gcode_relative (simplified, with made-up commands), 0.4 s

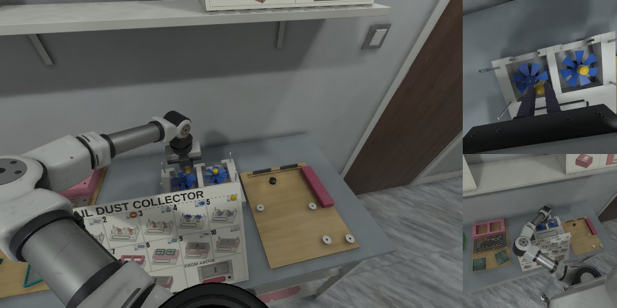R 782 33 105, 14 0 -99, 0 -100 0, 19. Base. Camera 250 -17 673, 70 -15 -70, -21 -98 0

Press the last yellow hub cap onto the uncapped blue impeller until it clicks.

G91 G1 X6.2 Y18.6 Z-18.2 A0.0 B0.0 C0.0 S9.5
